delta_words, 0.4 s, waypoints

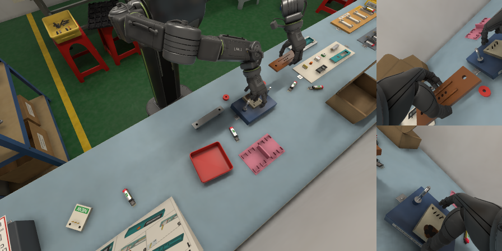R 280 617 455, 0 100 1, 57 1 -82, 81, tips 13 -10 103, 20 89 104, 5 89 105, -8 33 55, -18 32 50. L 428 548 610, 0 100 0, -57 0 82, 45, tips 13 -9 104, 20 -67 106, 5 -67 105, -9 -36 47, -18 -36 43. Base. Camera 675, -1 89 46, 100 1 0

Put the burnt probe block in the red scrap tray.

R down 14 tipaway 0 close 25t500513502i500489501m500492500r500500500l500500500 L right 0 close 15t501485498i500507499m499508498r500500500l500500500 B500500500
